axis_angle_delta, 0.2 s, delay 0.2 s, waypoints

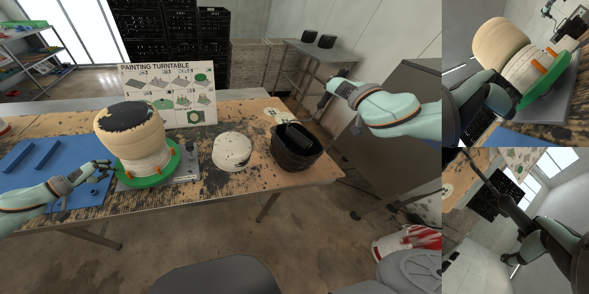R 519 -455 1176, 75 -66 -9, 66 73 15, 8, tips 13 12 105, 18 33 54, 4 33 54. L 495 285 918, 46 -54 -71, -46 54 -71, 0, tips 18 -37 68, 15 -42 105, 5 -36 62. Base. Head -11 40. Camera 142 -17 1363, 66 -14 -74, -19 -98 2

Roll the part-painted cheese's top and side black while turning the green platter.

right position: 2.0 9.3 7.7; rotation: -0.10 -0.16 0.98 12.5; gripper: 1.1; thumb: 0.0 0.0 0.0; index: 0.0 0.2 -0.3; middle: 0.0 0.4 -0.2
left position: -0.1 0.0 -0.4; rotation: 0.23 0.27 0.94 0.4; thumb: 0.1 0.0 0.1; index: 0.0 0.6 -0.2; middle: 0.0 0.0 0.0
base: 0.0 -0.1 0.0
